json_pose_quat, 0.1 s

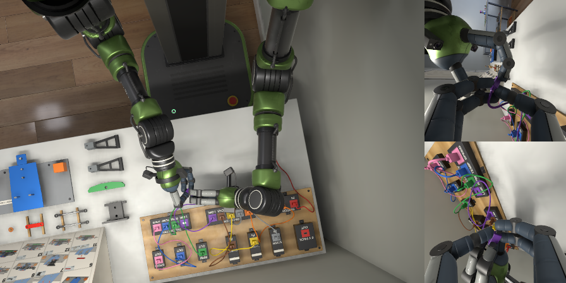R 501 -95 117, 53 30 -80, -84 28 -45, 3, tips 0 -10 129, 12 8 130, -12 12 131. L 507 -91 131, -21 -95 -22, 2 22 -97, 0, tips 0 6 129, 12 -10 131, -12 0 127. Base. Camera 461 -22 1401, -7 2 -100, 18 98 0
{"right": {"position": [0.501, -0.095, 0.117], "rotation": [0.315, -0.596, 0.736, -0.053], "gripper": 0.003, "thumb": [0.000, -0.010, 0.129], "index": [0.012, 0.008, 0.130], "middle": [-0.012, 0.012, 0.131]}, "left": {"position": [0.507, -0.091, 0.131], "rotation": [0.077, -0.073, -0.778, 0.619], "gripper": 0.000, "thumb": [0.000, 0.006, 0.129], "index": [0.012, -0.010, 0.131], "middle": [-0.012, 0.000, 0.127]}, "base": [0.000, 0.000, 0.000]}

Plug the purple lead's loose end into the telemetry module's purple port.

{"right": {"gripper": 0.000, "thumb": [0.000, -0.007, 0.127], "index": [0.012, 0.007, 0.129], "middle": [-0.012, 0.006, 0.128]}, "left": {"index": [0.012, -0.008, 0.130]}}
